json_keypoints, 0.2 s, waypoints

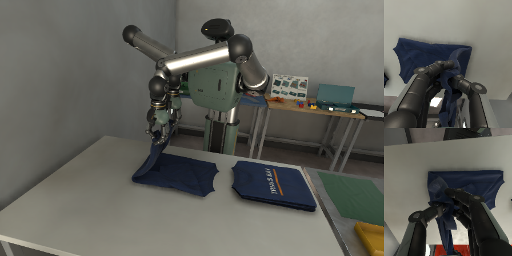R 360 -89 227, 0 -4 -100, -36 93 -4, 2, tips 0 -7 142, 23 2 144, 0 13 147, -23 4 144. L 554 -15 229, 1 -2 -100, 36 -93 3, 1, tips 0 5 142, 23 3 142, 0 -13 148, -23 -2 144. Base. Camera 1154 507 645, -79 -46 -41, -53 84 6
{"right": {"points": [359.3, -84.9, 346.8, 363.9, -99.6, 227.3, 355.7, -78.9, 226.5], "thumb": [0.0, -6.9, 142.0], "index": [23.0, 2.5, 143.8], "middle": [0.0, 13.1, 147.1], "ring": [-23.0, 3.9, 143.6]}, "left": {"points": [552.7, -11.9, 349.0, 557.4, -24.4, 229.3, 550.0, -5.1, 228.8], "thumb": [0.0, 5.0, 141.5], "index": [23.0, 2.8, 141.9], "middle": [0.0, -13.3, 147.6], "ring": [-23.0, -2.0, 143.7]}, "base": [0.0, 0.0, 0.000]}

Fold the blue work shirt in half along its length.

{"right": {"points": [351.1, -64.6, 333.1, 356.5, -78.5, 213.6, 349.2, -59.9, 212.8], "thumb": [0.0, 9.9, 132.6], "index": [23.0, -3.7, 140.9], "middle": [0.0, -3.1, 140.7], "ring": [-23.0, -1.9, 140.8]}, "left": {"points": [546.8, 8.2, 335.2, 551.5, -4.8, 215.6, 544.3, 13.8, 214.9], "thumb": [0.0, -10.6, 132.3], "index": [23.0, 5.0, 140.7], "middle": [0.0, 4.9, 140.4], "ring": [-23.0, 3.5, 141.3]}, "base": [0.0, 0.1, 0.000]}
